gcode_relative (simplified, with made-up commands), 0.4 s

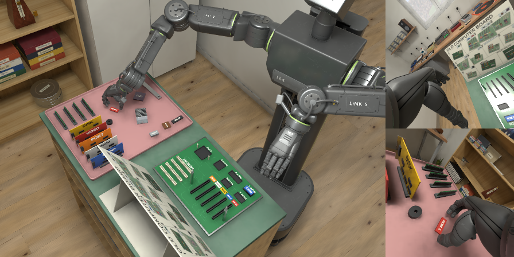R 482 -586 37, 0 1 -100, 27 -96 -1, 47, tips 12 9 104, 20 69 105, 5 69 105, -8 34 56, -17 33 50. L 515 111 330, 0 0 -100, -100 0 0, 81, tips 13 10 103, 18 -89 104, 3 -90 105, -11 -90 102, -24 -88 86. Base. Camera 1149 266 1202, -52 -36 -78, -61 79 4

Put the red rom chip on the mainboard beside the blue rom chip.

T1 G91 G1 X0.0 Y-0.1 Z-0.3 A0.0 B0.0 C0.0 S47.2
